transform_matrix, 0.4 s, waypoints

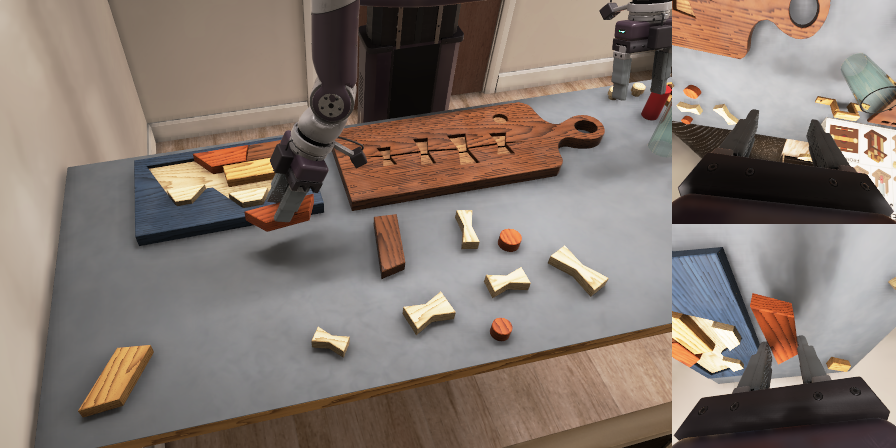R 405 -417 111, 5 -44 -90, 99 12 0, 37. L 348 264 191, 40 0 -92, 0 100 0, 68. Base. Camera 1087 -474 828, -65 15 -75, 23 97 -1
right matrix: -0.105 0.993 0.051 0.405 0.891 0.116 -0.440 -0.417 -0.442 -0.001 -0.897 0.111; gripper: 0.037
left matrix: -0.916 0.000 0.400 0.348 0.000 1.000 -0.002 0.264 -0.400 -0.002 -0.916 0.191; gripper: 0.068
base: 0.000 0.000 0.000

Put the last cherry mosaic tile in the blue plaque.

right matrix: -0.028 0.999 0.015 0.300 0.897 0.032 -0.441 -0.457 -0.441 0.001 -0.897 0.105; gripper: 0.027
left matrix: -0.916 0.000 0.401 0.348 0.000 1.000 -0.001 0.264 -0.401 -0.001 -0.916 0.191
